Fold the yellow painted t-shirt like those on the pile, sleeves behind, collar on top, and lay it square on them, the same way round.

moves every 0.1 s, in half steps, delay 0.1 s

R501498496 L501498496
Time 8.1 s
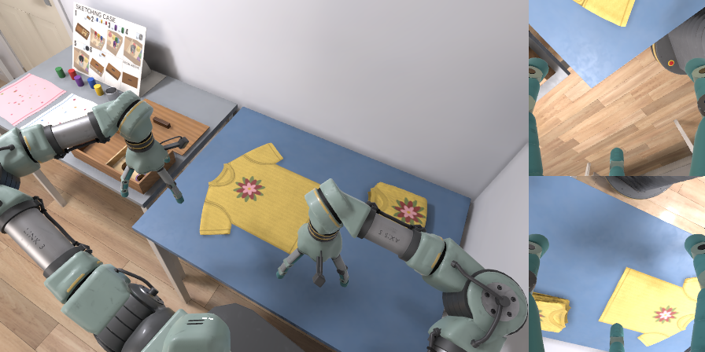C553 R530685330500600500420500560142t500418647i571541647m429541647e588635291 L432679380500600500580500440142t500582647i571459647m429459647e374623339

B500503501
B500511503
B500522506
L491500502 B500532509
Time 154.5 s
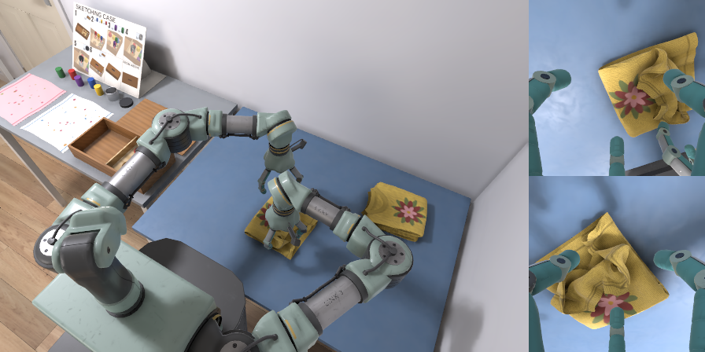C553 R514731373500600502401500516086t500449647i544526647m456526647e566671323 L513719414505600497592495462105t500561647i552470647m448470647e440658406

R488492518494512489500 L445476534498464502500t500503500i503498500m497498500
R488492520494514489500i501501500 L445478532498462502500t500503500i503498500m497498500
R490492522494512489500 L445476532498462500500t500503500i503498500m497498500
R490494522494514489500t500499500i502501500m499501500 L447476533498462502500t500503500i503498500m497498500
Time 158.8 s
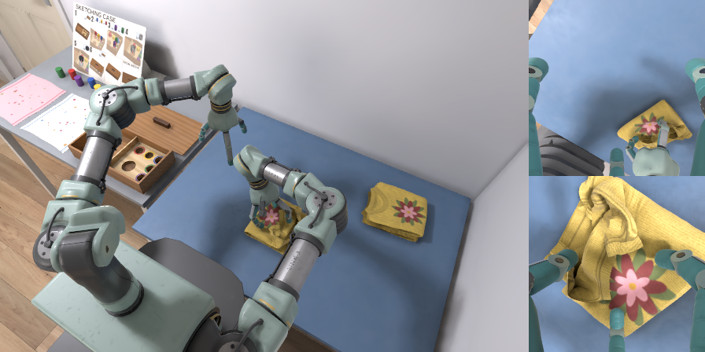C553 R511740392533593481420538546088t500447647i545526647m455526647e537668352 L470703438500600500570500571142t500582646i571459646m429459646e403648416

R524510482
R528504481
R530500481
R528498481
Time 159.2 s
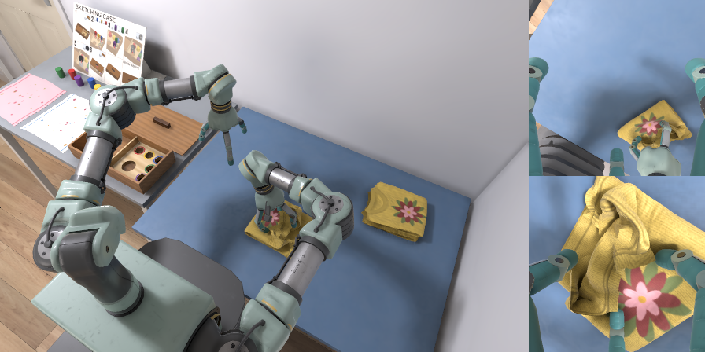C553 R515742389532593481420538546088t500447647i545526647m455526647e540669349 L470703438500600500570500571142t500582646i571459646m429459646e403648416

R526496482
R523496484
R523496486
R521494486
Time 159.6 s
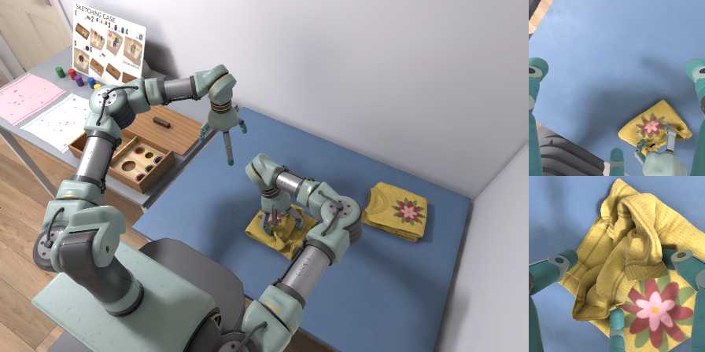C553 R520742386532593481420538546088t500447647i545526647m455526647e545669346 L470703438500600500570500571142t500582646i571459646m429459646e403648416

R519494487
R514494488
hold
hold
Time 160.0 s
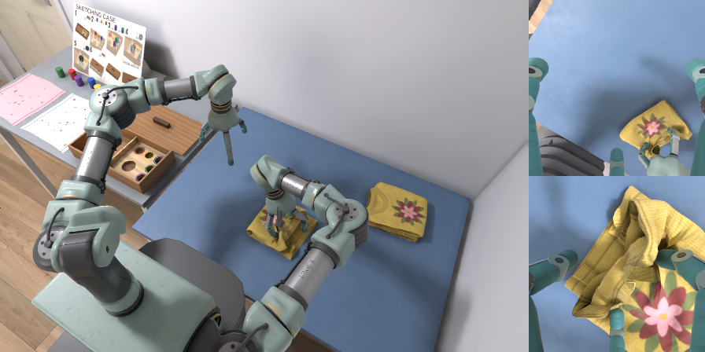C553 R523741385532593481420537546088t500447647i545526647m455526647e548668344 L470703438500600500570500571142t500582646i571459646m429459646e403648416

hold
R500498498
hold
R503496496
R505492495
R510488492
R514486490
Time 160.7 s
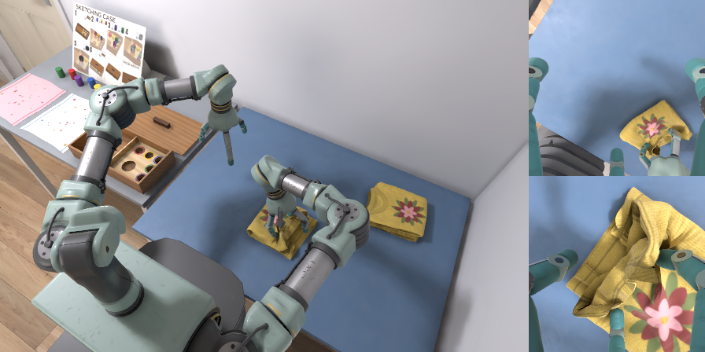C553 R523741385533593481420538546088t500447647i545526647m455526647e548668343 L470703438500600500570500571142t500582646i571459646m429459646e403648416

R516484489
R519484487
R521486486
R525488484
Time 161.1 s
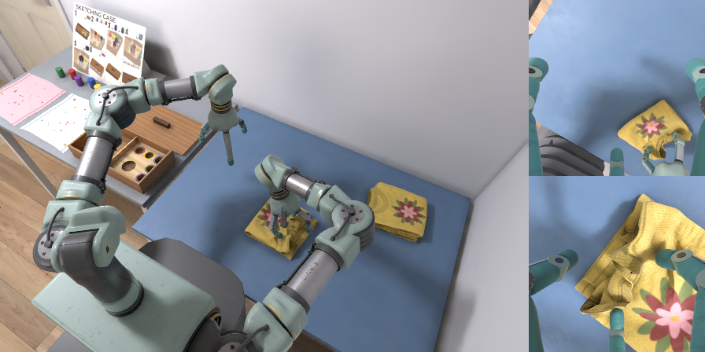C553 R526739383532593481420538546088t500447647i545526647m455526647e550666341 L470703438500600500570500571142t500582646i571459646m429459646e403648416

R528490483
R528492481
R528496479
R528500481
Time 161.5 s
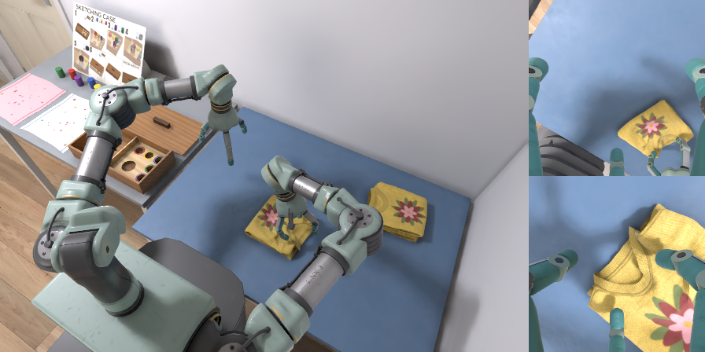C553 R531737380532593481420537546088t500447647i545526647m455526647e554664338 L470703438500600500570500571142t500582646i571459646m429459646e403648416

R528504481
R528506483
R526508482
R523506484
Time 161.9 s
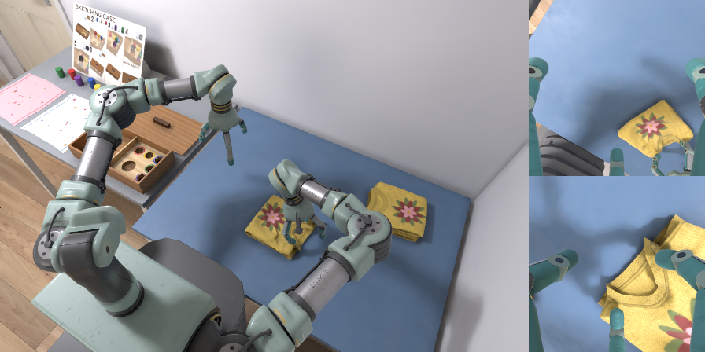C553 R536738377532593481420538546088t500447647i545526647m455526647e558665334 L470703438500600500570500571142t500582646i571459646m429459646e403648416

R521506484
R519506485
R517506487
R514504490
